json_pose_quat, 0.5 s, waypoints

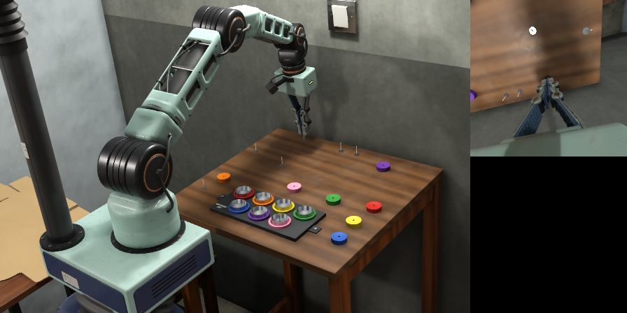R 708 110 64, 14 0 -99, -1 100 0, 1. Base. Camera -661 -924 882, 64 61 -46, 65 -76 -11
{"arm": {"position": [0.708, 0.110, 0.064], "rotation": [0.068, -0.004, 0.998, 0.002], "gripper": 0.001}, "base": [0.000, 0.000, 0.000]}

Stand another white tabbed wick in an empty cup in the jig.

{"arm": {"position": [0.600, 0.074, 0.091], "rotation": [0.068, -0.003, 0.998, 0.002], "gripper": 0.000}}
